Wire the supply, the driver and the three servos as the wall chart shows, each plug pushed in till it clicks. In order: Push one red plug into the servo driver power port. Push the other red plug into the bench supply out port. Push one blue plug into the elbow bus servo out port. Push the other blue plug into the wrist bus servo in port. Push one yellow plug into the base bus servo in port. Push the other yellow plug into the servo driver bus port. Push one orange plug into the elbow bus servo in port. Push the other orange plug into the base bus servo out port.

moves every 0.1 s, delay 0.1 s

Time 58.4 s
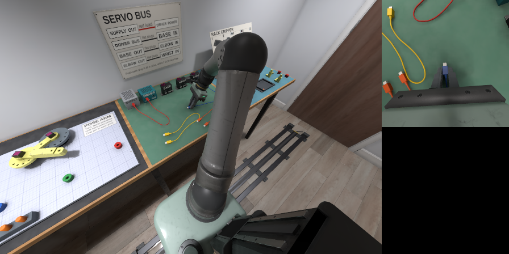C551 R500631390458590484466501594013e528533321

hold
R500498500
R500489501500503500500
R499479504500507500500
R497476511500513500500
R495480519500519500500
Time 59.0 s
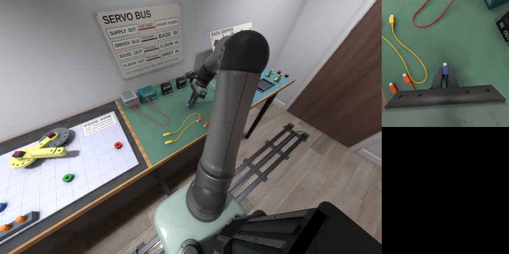C551 R500623392457590489477501597013e527531317

R495487523500525500500
R495495523500529500500
R494499526501531500500
R494500530501531500500
R494501531500531500500
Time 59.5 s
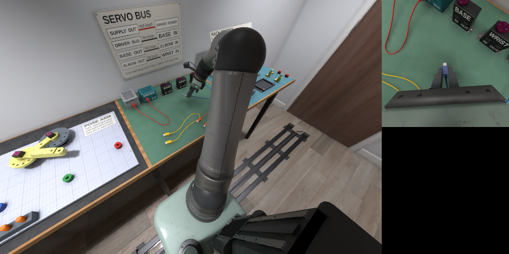C551 R497620406458590513531501595013e523530316

R495502530500531500500
R495502527501532500500
R495502525501531500500
R492504527501524500500
R489507530500516500500
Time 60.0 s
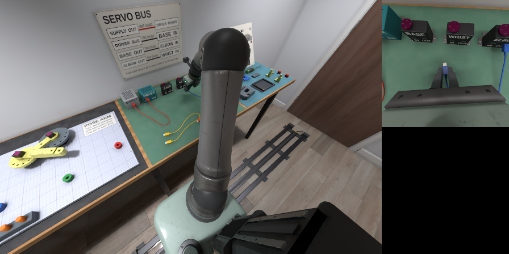C551 R494621422471589534576501565013e516531320

R488508526500509500500
R489507519500505500500
R494505510
R497502503
hold
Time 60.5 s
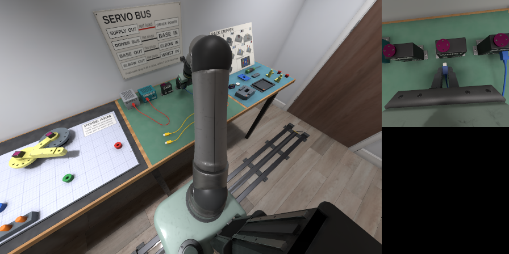C551 R489625431474590536582501557013e512536327

hold
R499500503
R497500505
R496500505
R496499505
